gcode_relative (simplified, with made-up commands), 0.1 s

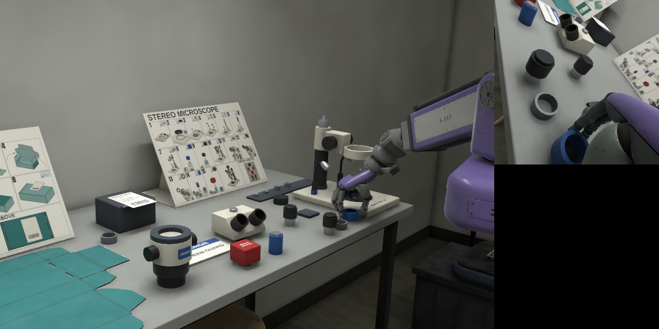R 483 -252 24, 0 0 -100, 86 50 0, 37, tips 15 19 122, 24 71 123, 7 70 122, -8 29 71, -16 30 61. Base. Camera -48 1162 530, 51 -82 -24, -85 -53 3

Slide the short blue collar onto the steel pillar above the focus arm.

G91 G1 X3.5 Y-3.7 Z16.8 A0.0 B0.0 C-1.1 S21.6
M100 (ring) 0.1 -0.3 -1.1
